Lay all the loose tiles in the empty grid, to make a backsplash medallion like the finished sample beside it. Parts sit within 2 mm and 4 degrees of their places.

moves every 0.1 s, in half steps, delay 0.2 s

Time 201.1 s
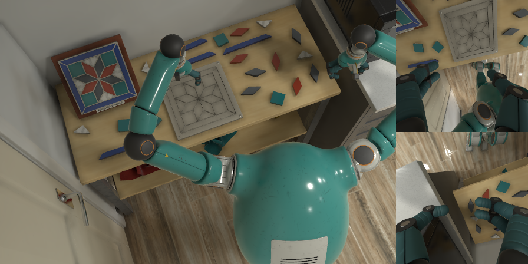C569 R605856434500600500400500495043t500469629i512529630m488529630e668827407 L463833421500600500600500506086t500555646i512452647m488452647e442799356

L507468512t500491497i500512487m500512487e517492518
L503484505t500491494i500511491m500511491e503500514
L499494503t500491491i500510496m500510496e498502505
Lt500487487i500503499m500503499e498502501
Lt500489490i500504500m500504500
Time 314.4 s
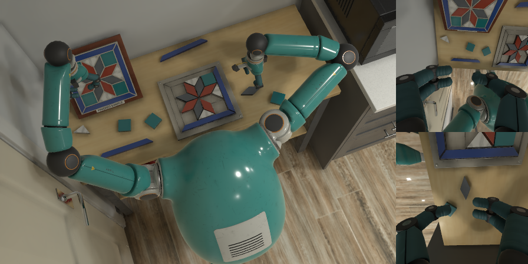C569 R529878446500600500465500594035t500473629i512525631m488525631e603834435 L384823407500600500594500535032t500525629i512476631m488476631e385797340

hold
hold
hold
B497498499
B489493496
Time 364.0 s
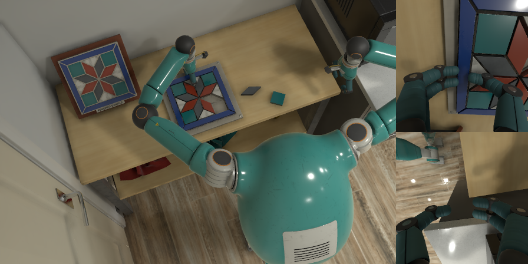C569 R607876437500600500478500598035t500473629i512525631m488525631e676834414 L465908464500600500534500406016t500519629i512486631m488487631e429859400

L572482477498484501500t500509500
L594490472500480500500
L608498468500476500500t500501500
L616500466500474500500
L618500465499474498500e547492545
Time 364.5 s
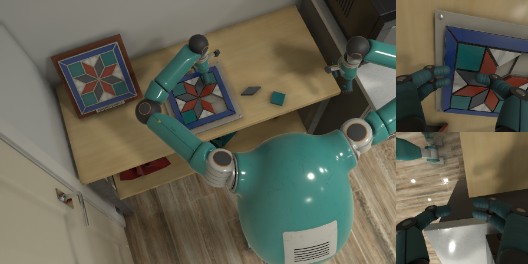C569 R607876437500600500478500598035t500473629i512525631m488525631e676834414 L483903459500600500546500411042t500531629i512472631m488472631e435859406

L617502464499474498500e552476545
L611508465500476500500e556484545
L599518469500478500500
L579526477499482498500
L558532484499486498500
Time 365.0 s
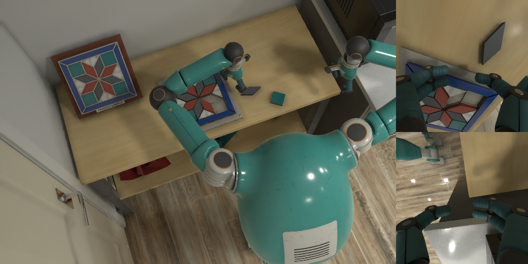C569 R607876437500600500478500598035t500473629i512525631m488525631e676834414 L514904450499600500565501424043t500531629i512471631m488471631e449857418

L534526491499492498500
L516514496500496500500
hold
L500502500
hold
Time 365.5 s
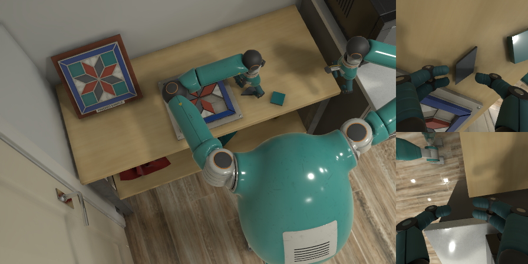C569 R607876437500600500478500598035t500473629i512525631m488525631e676834414 L525910447500600500572500430043t500531629i512471631m488471631e455860422

hold
hold
L504512498500504500500t500493500i500505500m500505500
L506522494500506500500
L504518495i500505500m500505500
L500506500i500505500m500505500
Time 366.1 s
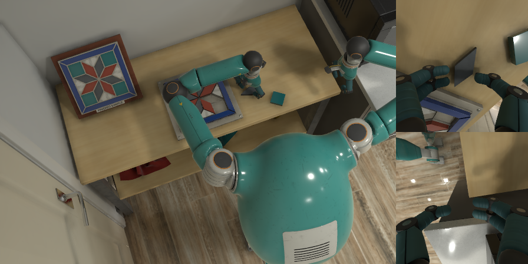C569 R607876437500600500478500598035t500473629i512525631m488525631e676834414 L525912447500600500570500429035t500526629i512474631m488474631e455862422

L499502503t500499500i500505500m500505500
Lt500504500i500505500m500505500
Lt500502500i500501500m500501500
L498502501t500499499i500501499m500501499
Lt500497499
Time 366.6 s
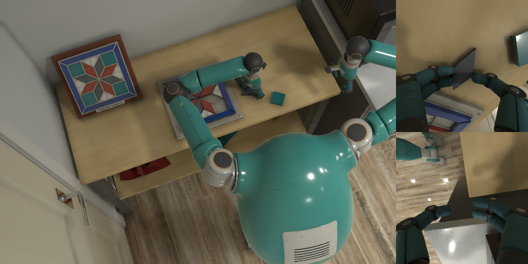C569 R607876437500600500478500598035t500473629i512525631m488525631e676834414 L525913447500600500570500429030t500526629i512479631m488479631e455862422

Lt500495499i500502499m500502499
L500500500
L500492500
L500484500
L497468499502502499500i500503500m500503500
L493454499m500503499
L479452495500506500500
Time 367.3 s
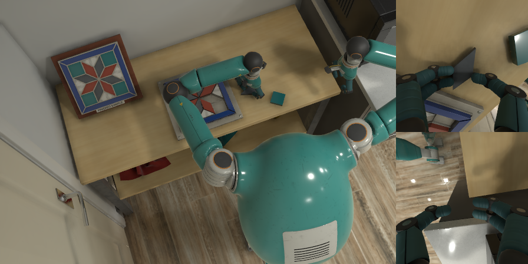C569 R607876437500600500478500598035t500473629i512525631m488525631e676834414 L525911447500600500570500429028t500524629i512479630m488479630e455860422

L462460493498512501500
L437474489500520500500
L419484485499524498500
L405494481500528500500
L403500480500530500500
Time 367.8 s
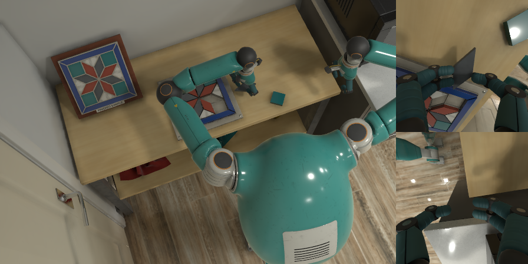C569 R607876437500600500478500598035t500473629i512525631m488525631e676834414 L515901445500600500561500421028t500524630i512479631m488479631e445856415

L406506483498528501500e430494431
L414510485498526501500e440492432
L432516487500520500500
L451520490501516502500
L472516495
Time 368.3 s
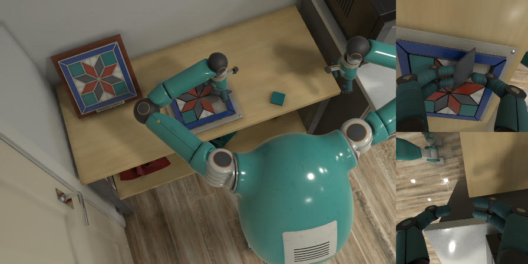C569 R607876437500600500478500598035t500473629i512525631m488525631e676834414 L490902440501600500540500408028t500524630i512479631m488479631e428855397

L486508499498504501500
hold
hold
hold
L500500500
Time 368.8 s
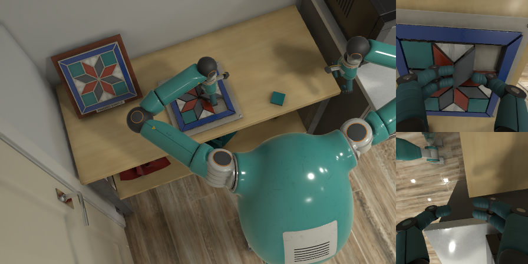C569 R607876437500600500478500598035t500473629i512525631m488525631e676834414 L485905439500600500534500406028t500524630i512479631m488479631e426855394

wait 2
L500512500
L501522497500502500500
L501522497t500496498i500504498m500503499
L502514499
hold
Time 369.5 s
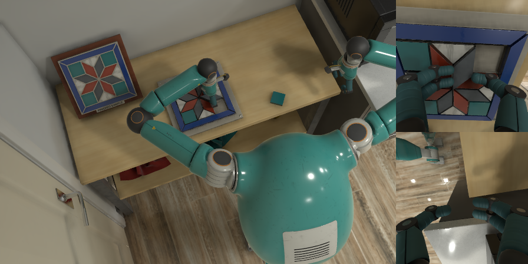C569 R607876437500600500478500598035t500473629i512525631m488525631e676834414 L485908439500600499533499406028t500524630i512479631m488479631e425857394

hold
L500500500
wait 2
L500502500t500498499i500502499m500501499
L500500500t500499500i500501500m500501500
L503488501t500502500i500498500m500498500
L509474500502502499500t500503500i500497500m500497500
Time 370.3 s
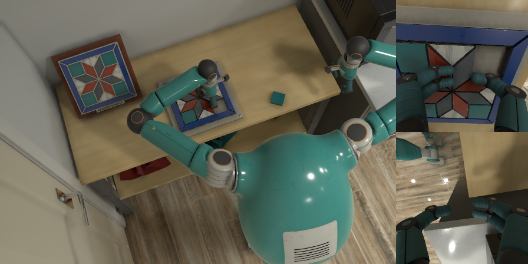C569 R607876437500600500478500598035t500473629i512525631m488525631e676834414 L485909439500600500533500406028t500525630i512479631m488479630e426857394

L530466500502508499500t500505500i500493500m500494500
L552466499500514500500t500510503i500486505m500486505
L582476501498522501500t500511506i500487506m500487506
L607488501500530500500t500508505e571502580
L624496498500534500500e591502587
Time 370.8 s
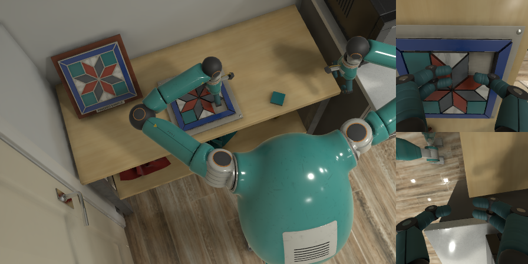C569 R607876437500600500478500598035t500473629i512525631m488525631e676834414 L493902439500600500526500404044t500532631i512470633m488470633e432856402

L633498498500536500500e601502584
L636500499500536500500e609482575
L634502500500536500500e612478564
L627510499502534499500e607490551
L615520499502532499500
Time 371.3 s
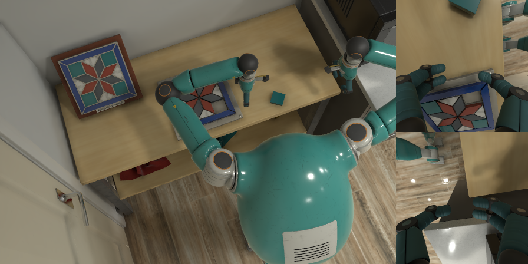C569 R607876437500600500478500598035t500473629i512525631m488525631e676834414 L527901439500600500494500400056t500537636i512464637m488464637e459853424

L591530500501526497500
L566538500499518498500
L538530500500510500500
L518518499
hold
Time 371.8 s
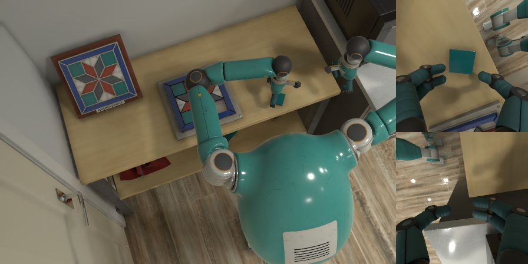C569 R607876437500600500478500598035t500473629i512525631m488525631e676834414 L552908439500600500471500404056t500537635i512464637m488464637e479857431

hold
hold
L500500500
hold
L500500500500502500500
hold
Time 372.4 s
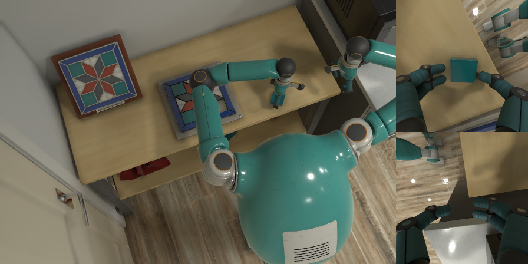C569 R607876437500600500478500598035t500473629i512525631m488525631e676834414 L554909439500600500470500405056t500537635i512464637m488464637e480857431

hold
L499512498t500498498i500504494m500504494
L498524496499502498500t500494494
L498522496i500504495m500504495
L498508501t500497496i500504498m500504498
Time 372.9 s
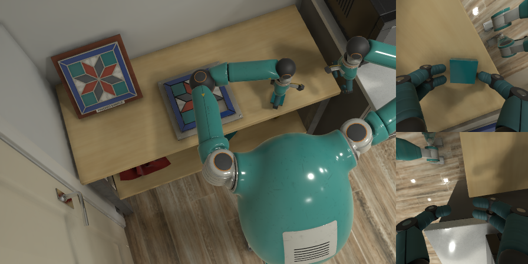C569 R607876437500600500478500598035t500473629i512525631m488525631e676834414 L553912438500600500469500405051t500535633i512467633m488467632e479859431

L499502503i500504500m500504500
Lt500502502i500505500m500505500
L501500502t500504505i500501500m500502500
Lt500499502i500501499
Lt500496500i500501499m500501499
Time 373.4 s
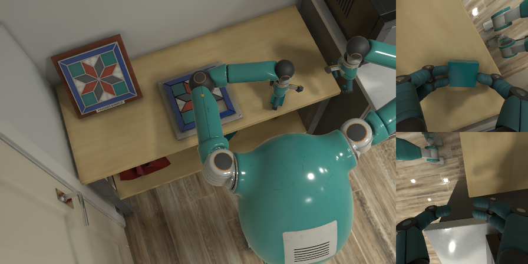C569 R607876437500600500478500598035t500473629i512525631m488525631e676834414 L553913439501600500469500405046t500534631i512471631m488472631e479860431

Lt500495498i500502499
Lt500495496i500503499m500502499
L500494500
L500484500
L497468499501500502500t500498499
L492454498501498502500t500496499i500505500m500504500
L476452497500492500500
